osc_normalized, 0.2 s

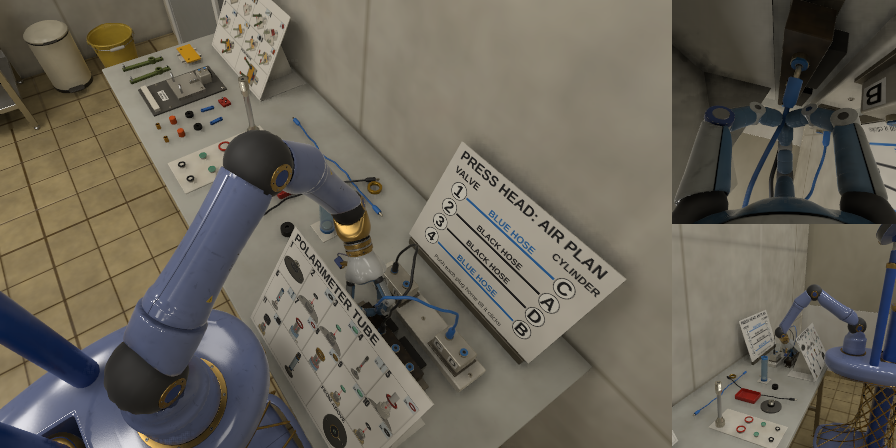R 475 -53 97, -16 -66 -73, 93 -36 13, 4, tips 0 -11 131, 7 7 133, -7 6 131. Base. Camera 160 -317 982, 35 47 -81, 80 -60 0

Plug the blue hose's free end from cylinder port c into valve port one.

[0.001, 0.003, -0.005, 0.000, 0.000, 0.000, 1.00, 0.000, 0.000, 0.000, 0.000, 0.000, 0.000, 0.000, 0.000, 0.000, 0.000, 0.000, 0.000]
